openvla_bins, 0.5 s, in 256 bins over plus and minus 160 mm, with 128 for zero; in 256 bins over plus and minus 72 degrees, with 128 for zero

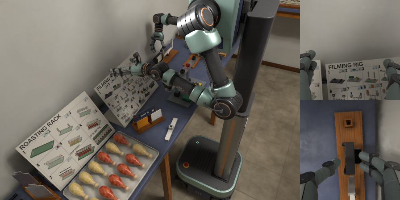R 57 -369 1613, -3 85 53, -84 -31 45, 35, tips 0 -27 145, 12 25 147, -12 26 147. L -140 -174 1088, -78 -20 59, 59 -53 61, 126, tips 0 75 145, 12 -74 147, -12 -74 147. Base. Camera 1000, -11 -71 -69

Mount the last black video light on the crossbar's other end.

130 133 133 128 128 128 71 128 128 128 128 128 128 128 128 128 128 128 128 128 128 128 255 128 128 128 128 128 128 128 128 128 128 128 128
